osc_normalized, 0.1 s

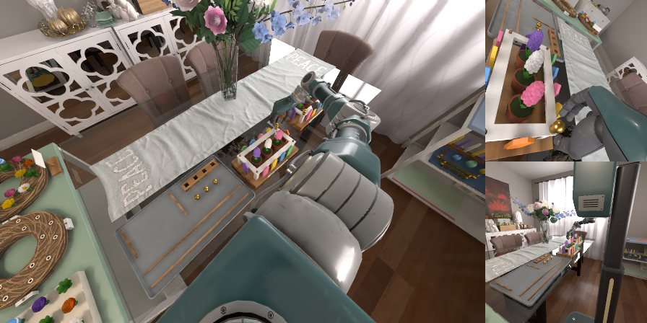R 369 -597 138, 4 3 -100, 55 83 5, 30, tips 15 25 124, 24 69 126, 6 69 126, -10 41 66, -21 39 59. Base. Head -46 60. Camera 97 -55 754, 34 -35 -87, -72 -69 0

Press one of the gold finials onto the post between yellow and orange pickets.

[0.004, 0.004, -0.034, 0.000, 0.000, 0.000, 0.39, 0.000, 0.000, 0.000, 0.000, 0.000, 0.000, 0.000, 0.000, 0.000, 0.000, 0.000, 0.000, 0.000, 0.000, 0.000, 0.000, 0.000, 0.000, 0.000, 0.000]
